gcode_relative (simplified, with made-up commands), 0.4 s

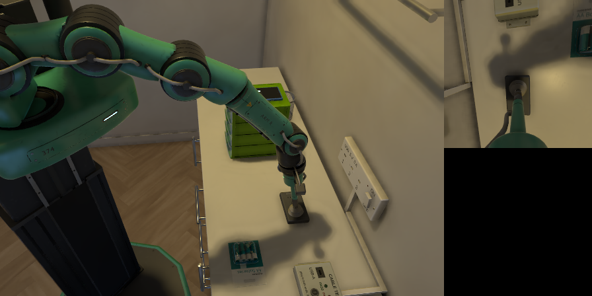R 468 427 822, 19 5 -98, -67 -72 -17, 40. Camera 659 -143 1610, -46 56 -69, 77 63 -1

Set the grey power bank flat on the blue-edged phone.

G91 G1 X6.4 Y2.2 Z-11.0
